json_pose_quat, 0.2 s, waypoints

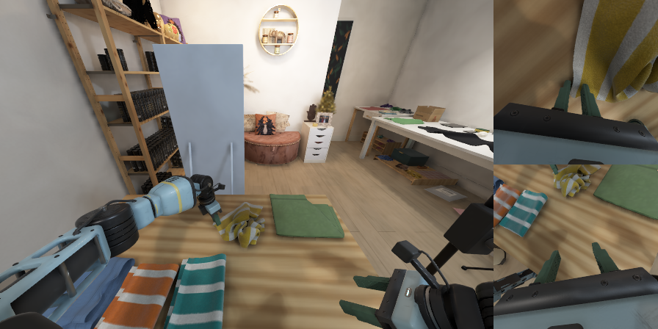R 417 -138 469, 35 55 -76, 84 -54 0, 61. L 649 313 296, 6 -20 -98, -57 -81 13, 21. Base. Head 17 29. Camera 185 27 872, 84 26 -48, 30 -95 0
{"right": {"position": [0.417, -0.138, 0.469], "rotation": [0.166, -0.824, -0.449, -0.304], "gripper": 0.061}, "left": {"position": [0.649, 0.313, 0.296], "rotation": [0.085, 0.949, -0.297, 0.058], "gripper": 0.021}, "base": [0.000, 0.000, 0.000], "head": [0.301, 0.501]}

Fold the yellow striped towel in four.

{"right": {"rotation": [0.165, -0.826, -0.448, -0.302]}, "left": {"position": [0.647, 0.309, 0.294], "rotation": [0.102, 0.948, -0.295, 0.056], "gripper": 0.013}}
